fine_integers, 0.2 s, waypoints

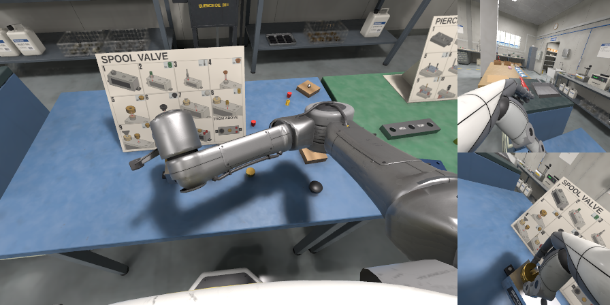R 476 124 87, 0 0 -100, 92 40 0, 24, tips 14 21 134, 16 73 136, 7 48 68, -11 47 60. L 412 515 330, 75 6 -66, -7 -98 -17, 104, tips 9 10 133, 25 -112 135, 6 -113 135, -11 -113 131. Base. Head -6 54. Camera 126 -3 578, 58 -6 -81, -10 -100 0
47640,12390,8721,17186,26273,-33,2399,1362,2057,13433,1615,7309,13580,656,4843,6757,-1068,4657,6032,41201,51540,32984,-27389,2044,-12330,10370,877,991,13309,2492,-11247,13484,646,-11253,13532,-1140,-11326,13128,0,0,0,-999,9418

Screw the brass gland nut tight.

47599,12317,8720,11732,29125,-44,2311,1404,2201,13414,1615,7409,13580,654,4849,6755,-1067,4666,6035,41228,51498,32997,-27368,2056,-12332,10370,877,987,13311,2493,-11248,13484,646,-11251,13532,-1140,-11325,13128,52,61,2,-972,9413
